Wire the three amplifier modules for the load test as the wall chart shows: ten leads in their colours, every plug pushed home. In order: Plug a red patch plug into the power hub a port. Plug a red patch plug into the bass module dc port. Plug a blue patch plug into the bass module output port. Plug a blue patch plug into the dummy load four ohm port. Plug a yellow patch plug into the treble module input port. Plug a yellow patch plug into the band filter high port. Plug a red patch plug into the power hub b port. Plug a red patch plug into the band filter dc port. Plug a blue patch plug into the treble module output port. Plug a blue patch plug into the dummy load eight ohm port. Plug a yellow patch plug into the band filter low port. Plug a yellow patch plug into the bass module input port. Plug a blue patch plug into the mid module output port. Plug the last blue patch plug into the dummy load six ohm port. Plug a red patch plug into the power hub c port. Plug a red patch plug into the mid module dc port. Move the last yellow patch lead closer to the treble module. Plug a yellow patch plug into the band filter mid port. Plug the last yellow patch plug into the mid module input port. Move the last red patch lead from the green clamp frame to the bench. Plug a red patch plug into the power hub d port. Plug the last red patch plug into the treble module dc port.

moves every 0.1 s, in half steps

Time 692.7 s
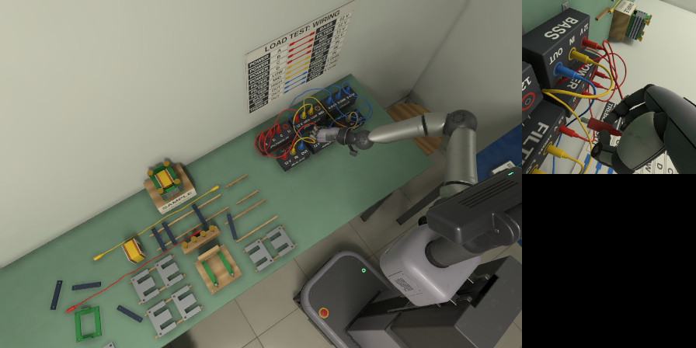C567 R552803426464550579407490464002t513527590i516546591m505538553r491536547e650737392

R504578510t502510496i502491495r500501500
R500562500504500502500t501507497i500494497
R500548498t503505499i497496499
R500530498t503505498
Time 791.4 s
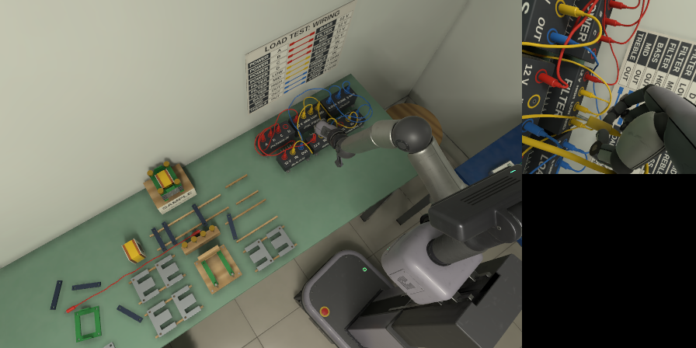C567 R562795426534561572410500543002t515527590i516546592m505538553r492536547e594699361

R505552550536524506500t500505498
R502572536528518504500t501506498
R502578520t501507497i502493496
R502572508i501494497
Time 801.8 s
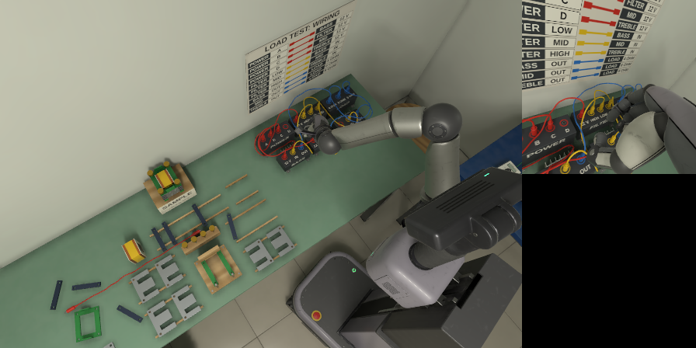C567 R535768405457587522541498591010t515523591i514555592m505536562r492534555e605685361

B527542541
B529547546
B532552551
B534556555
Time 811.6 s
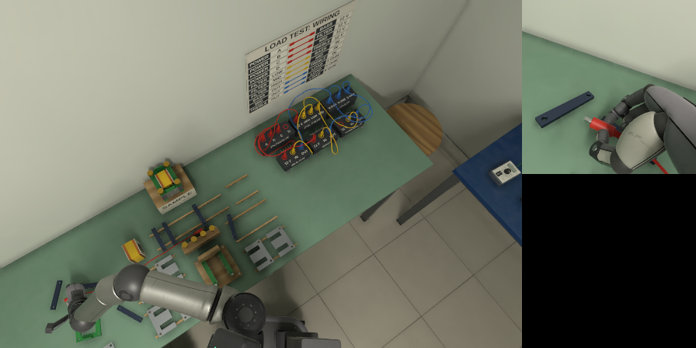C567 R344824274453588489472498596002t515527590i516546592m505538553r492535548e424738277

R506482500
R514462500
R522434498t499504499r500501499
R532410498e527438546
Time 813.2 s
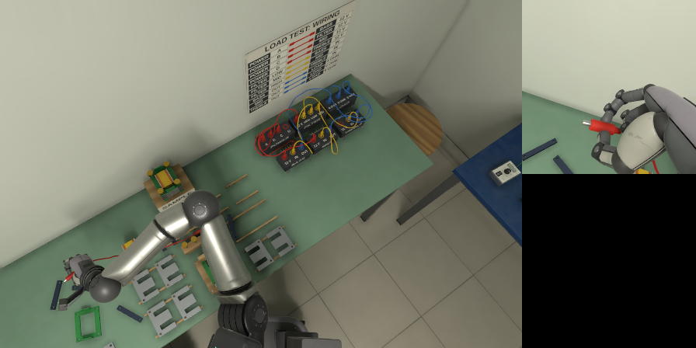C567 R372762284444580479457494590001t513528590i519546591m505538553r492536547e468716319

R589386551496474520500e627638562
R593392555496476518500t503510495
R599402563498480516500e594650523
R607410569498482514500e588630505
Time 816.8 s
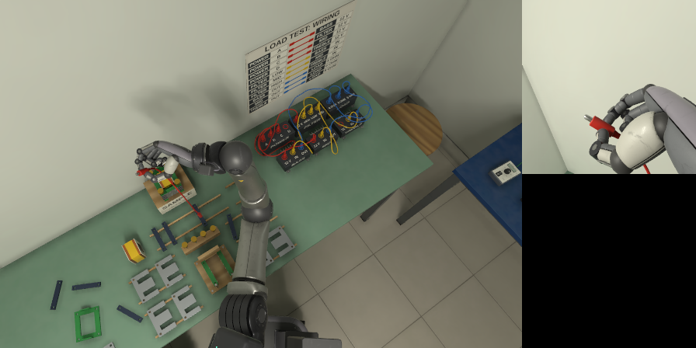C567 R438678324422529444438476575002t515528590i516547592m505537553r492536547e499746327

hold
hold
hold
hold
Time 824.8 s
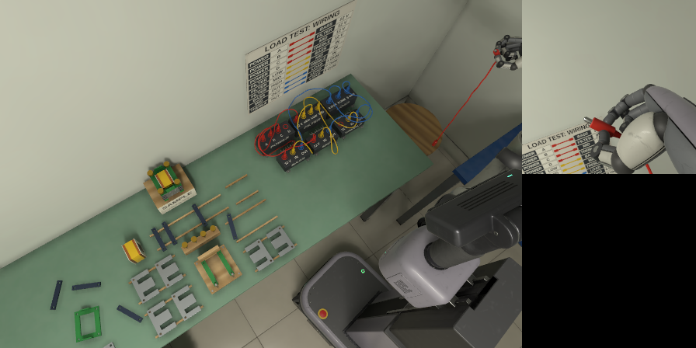C567 R644678407405529515508476597002t513527590i516547592m505537553r492536547e688746366

hold
hold
hold
hold
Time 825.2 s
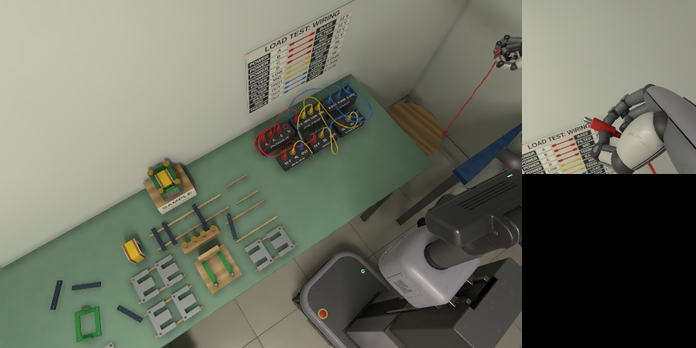C567 R644678407405529515508476597002t513527590i516547592m505537553r492536547e688746366

hold
hold
hold
hold
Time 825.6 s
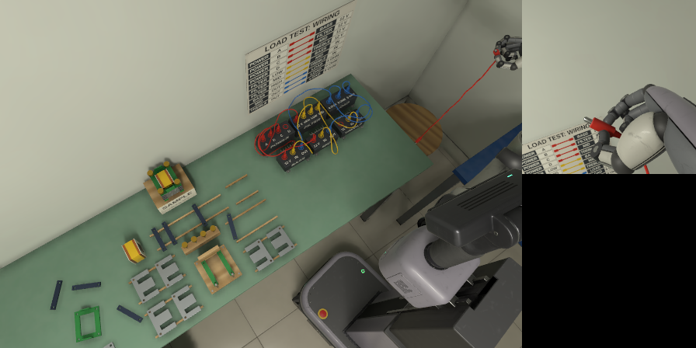C567 R644678407405529515508476597002t513527590i516547592m505537553r492536547e688746366

hold
hold
hold
hold
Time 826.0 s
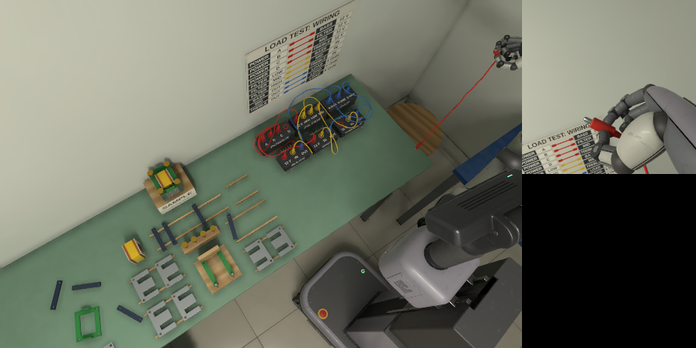C567 R644678407405529515508476597002t513527590i516547592m505537553r492536547e688746366

hold
hold
hold
hold
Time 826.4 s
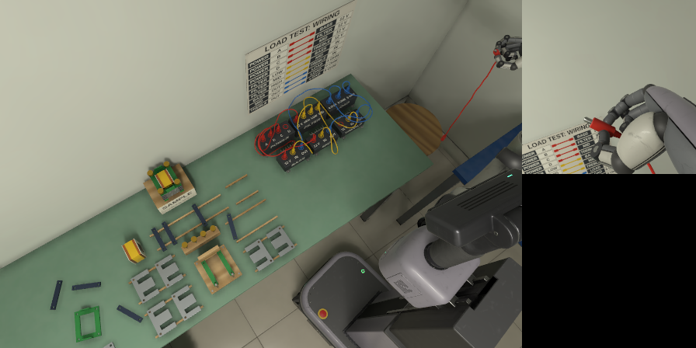C567 R644678407405529515508476597002t513527590i516547592m505537553r492536547e688746366

hold
hold
hold
hold
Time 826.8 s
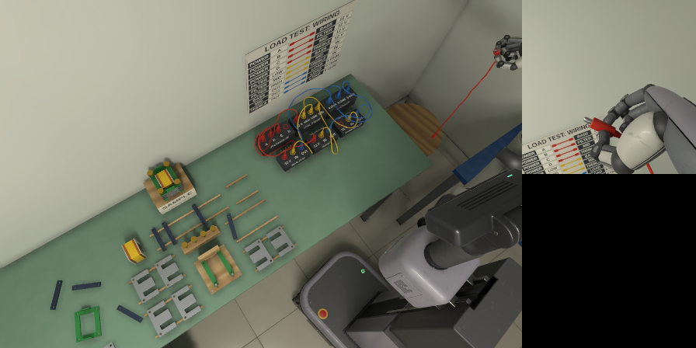C567 R644678407405529515508476597002t513527590i516547592m505537553r492536547e688746366

hold
hold
hold
hold
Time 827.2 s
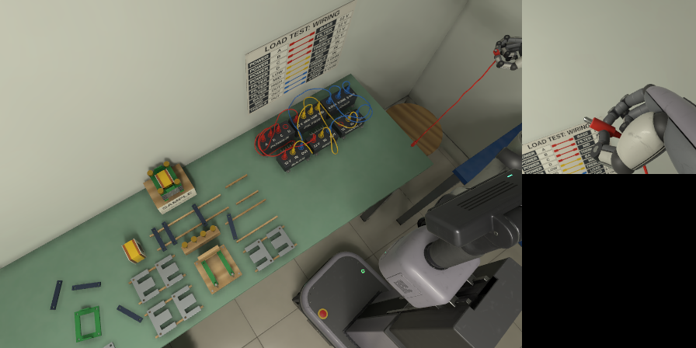C567 R644678407405529515508476597002t513527590i516547592m505537553r492536547e688746366

hold
hold
hold
hold
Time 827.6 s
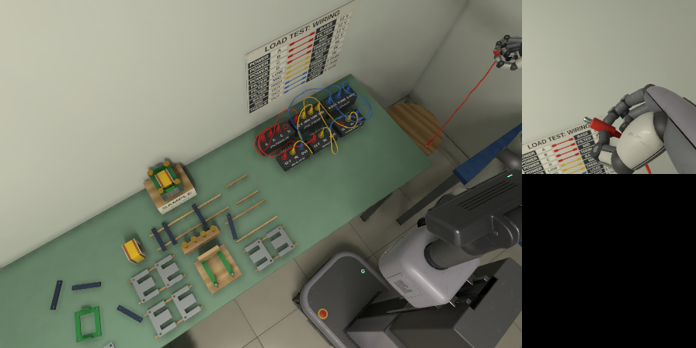C567 R644678407405529515508476597002t513527590i516547592m505537553r492536547e688746366

hold
hold
hold
hold
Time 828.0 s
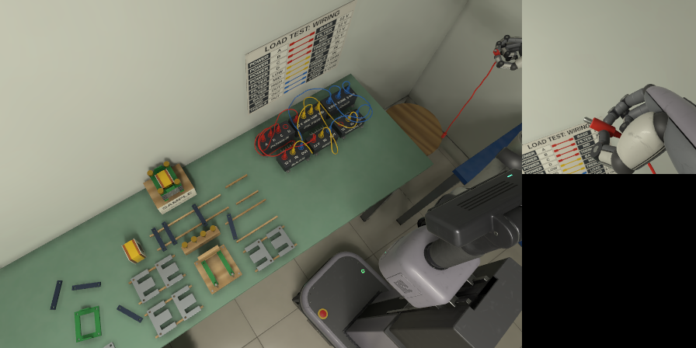C567 R644678407405529515508476597002t513527590i516547592m505537553r492536547e688746366

hold
hold
hold
Rt502505498
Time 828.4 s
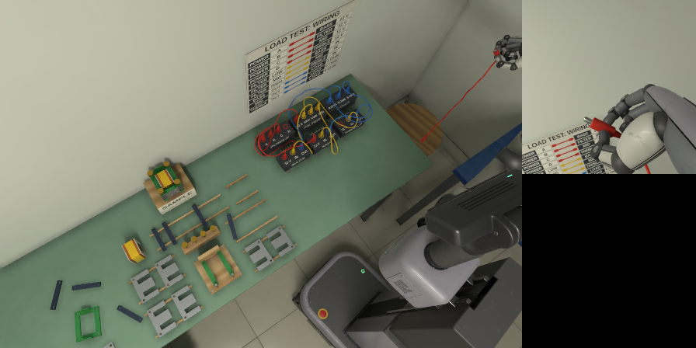C567 R644678407405529515508476597002t513527590i516547592m505537553r492536547e688746366

hold
hold
hold
hold
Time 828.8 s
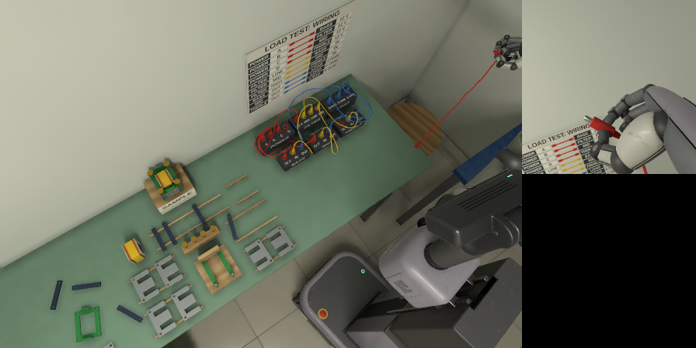C567 R644678407405529515508476597002t514527590i516547592m505537553r492536547e688746366

hold
hold
hold
hold
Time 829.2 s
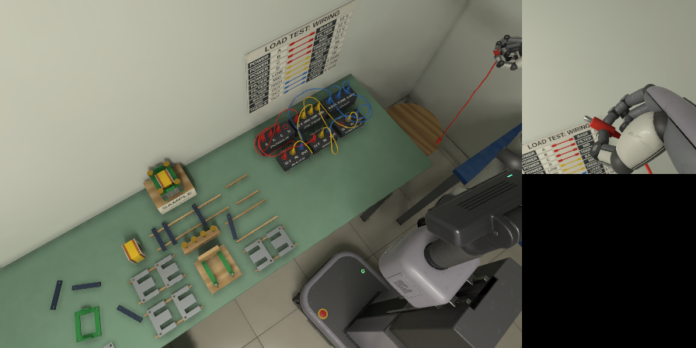C567 R644678407405529515508476597002t514527590i516547592m505537553r492536547e688746366

hold
hold
hold
R478502502500498496500
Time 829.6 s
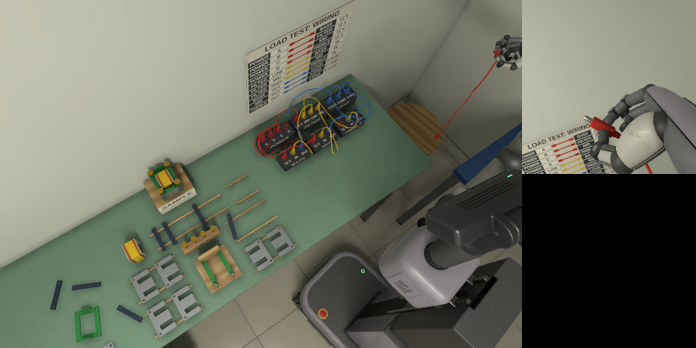C567 R644678407405529515508476597002t514527590i516547592m505537553r492536547e688746366

R456504507500494492500
R426508511500492488500
R404512513500488484500
R382516516500486480500
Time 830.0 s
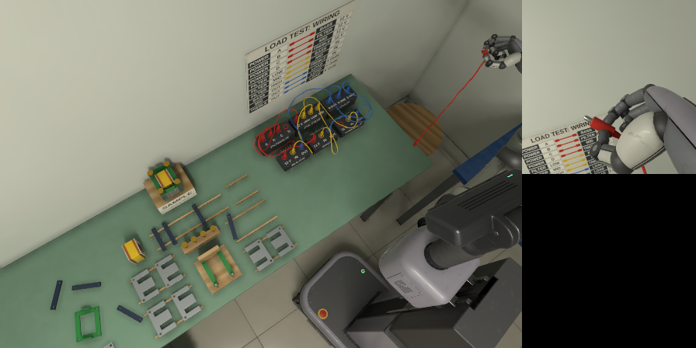C567 R635679408407534512503475597002t514527590i516547592m505537553r492536547e688744367

R368518520500484478500
R368518520500484478500
R376522518500484478500
R400528513500484478500
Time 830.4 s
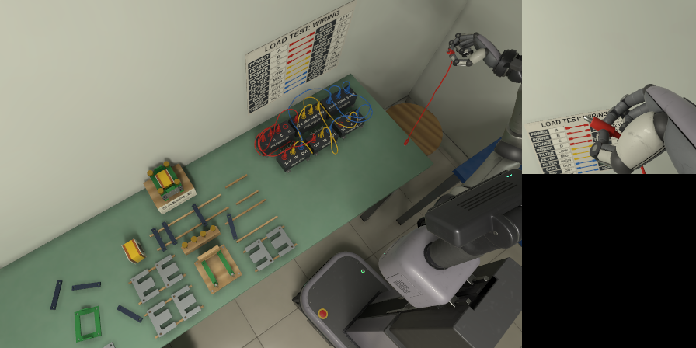C567 R616682411411544504492476597002t514527590i516547592m505538553r492536547e684738371

R424538509502484478500
R448556505504482474500
R464576500506478470500
R476596496508474466500
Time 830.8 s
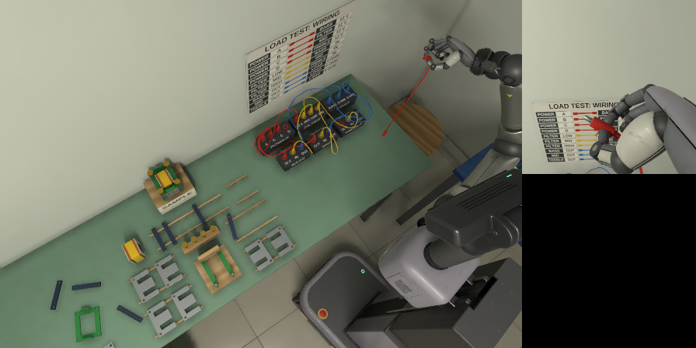C567 R606690412417556497480476595002t514527590i516547592m505537553r492536547e682736373

R480608494508472464500
R478610492509470462500
R470606488511470460500
R458596483515470460500
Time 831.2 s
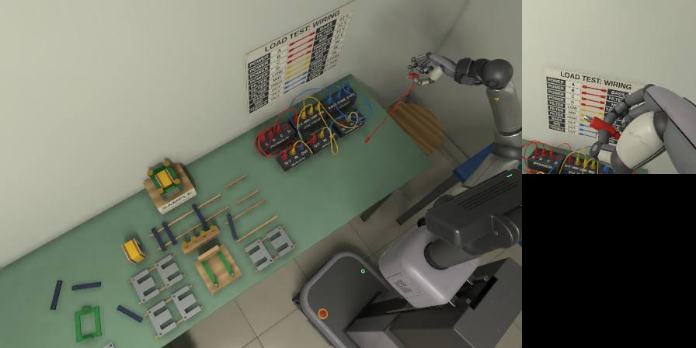C567 R603708411431572488461477589002t514527590i516547592m505537553r492536547e684740371

R446584477517470462500
R434574473519470462500
R424566471522470464500
R420564469524470464500
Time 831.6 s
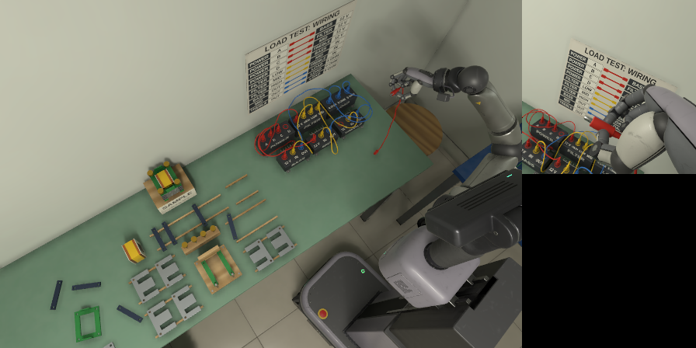C567 R595721407449585487443478579002t514527590i516547592m505537553r492536547e682738373

R420564469526470466500
R422564471528470468500
R424566473530470468500
R426566475532470470500
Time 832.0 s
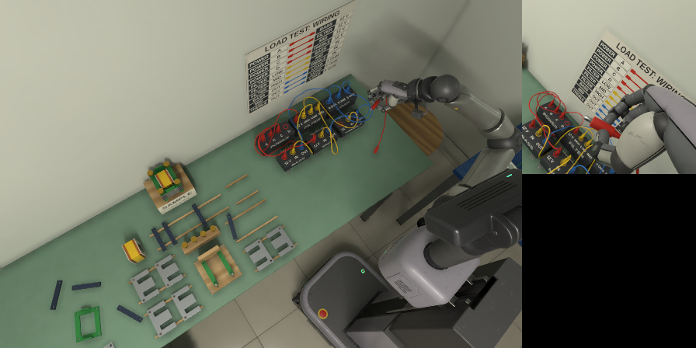C567 R583731403468594493427480566002t514527590i516547592m505537553r492536547e677734377

R428568477532470472500
R432568481534470474500
R434568483536470476500
R438570485536470478500
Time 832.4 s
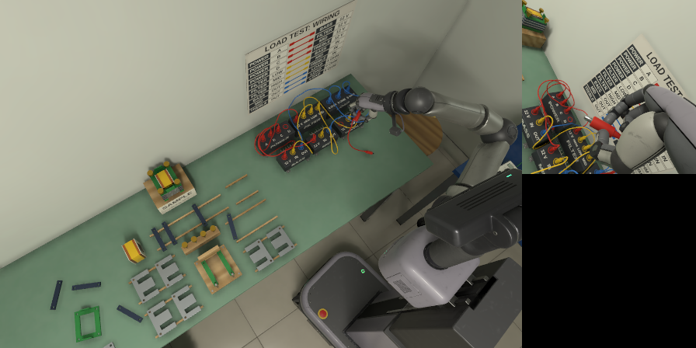C567 R573742400482598507415481549002t514527590i516547592m505538553r492536547e671730381

R442570487538470480500e460494523
R448570495538470480500e460500523
R456570501540470481500t499505498
R466570510540470483500
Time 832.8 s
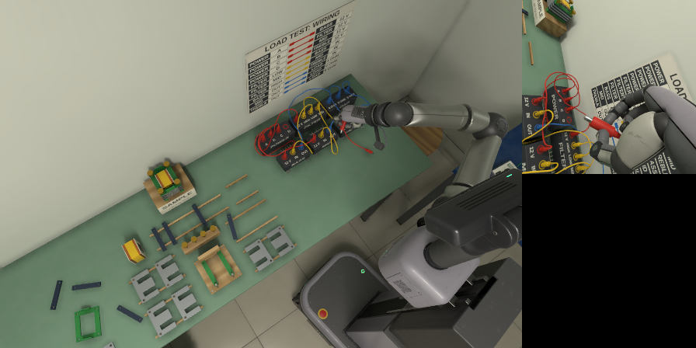C567 R566752400490597522407483534002t514527590i516547592m505538553r492536547e664729384

R476570520540470487500
R492570532542470489500
R505566544542472491500
R515556546536476496500
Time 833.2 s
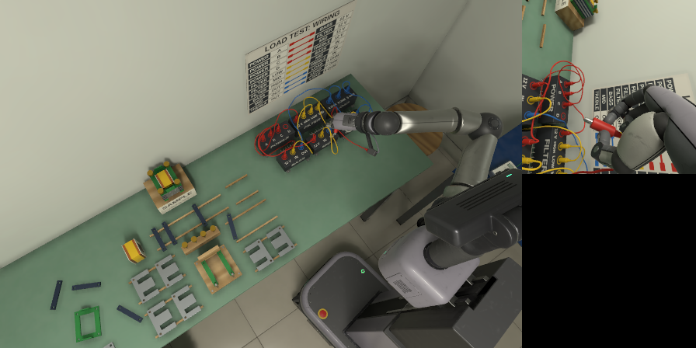C567 R562764405491589544402484512002t513528590i516547592m505538553r492536547e664731385

R521544544530480498500
R521534540524484500500
R520530538522486502500e526498484
R523530540522486502500e522474482
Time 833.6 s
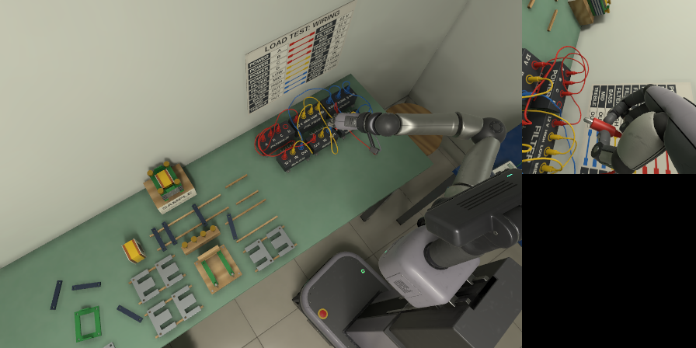C567 R565769412487583554401484501002t513528590i516547592m505538553r492536547e668735383

R527530546524484502500e522460480
R531532550524484500500e518464482
R537538556526482500500e522476482
R545548567530480500500e518492486
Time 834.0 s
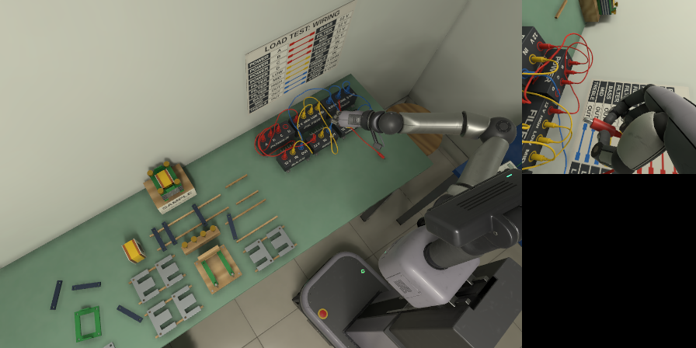C567 R569775420480574564402483489002t513528590i516547592m505538553r492536547e671729380

R551554577536476500500t502504498e520510488
R553560583540474497500e516526494
R553560583542474497500e514546498
R547556573538476496500
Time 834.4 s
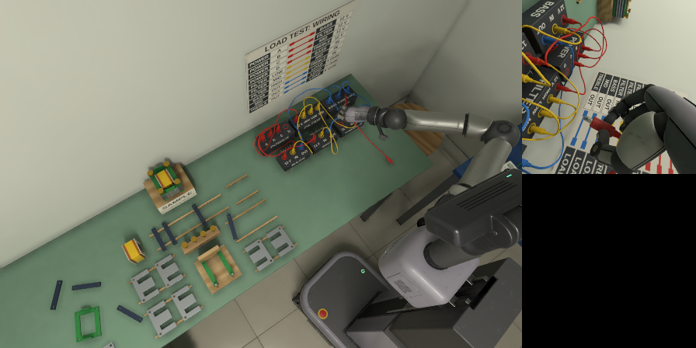C567 R576782434471560575404487474002t514527590i516547592m505538553r492536547e674732379

R541548559530480496500
R529532540520486496500
R516518522
hold
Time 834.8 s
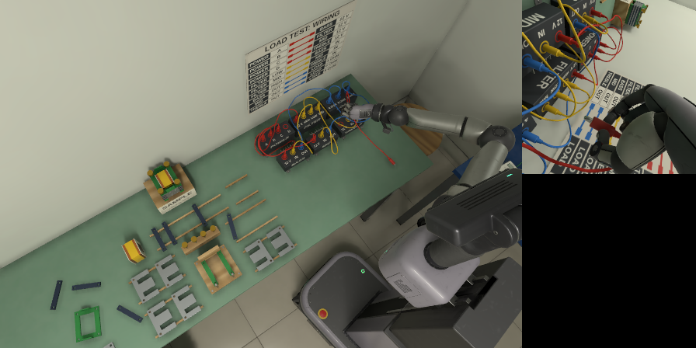C567 R581788442465550579407493463002t514527590i516547592m505538553r492536547e675739379

hold
hold
hold
hold
